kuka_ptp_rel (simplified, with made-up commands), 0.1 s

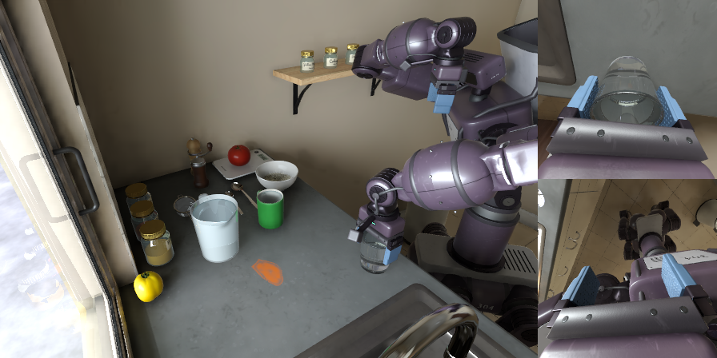R joints 131 15 -46 109 -64 108 -49, 318 140 332, 0 0 -100, 0 -100 0, 94. L joints 50 123 -50 131 104 -58 75, 451 453 62, -1 0 -100, 71 -71 -1, 79. Torso joints 155. Camera 535 1087 619, 24 -82 -51, -97 -26 -4

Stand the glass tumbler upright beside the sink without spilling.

L: GRIP(91.3)
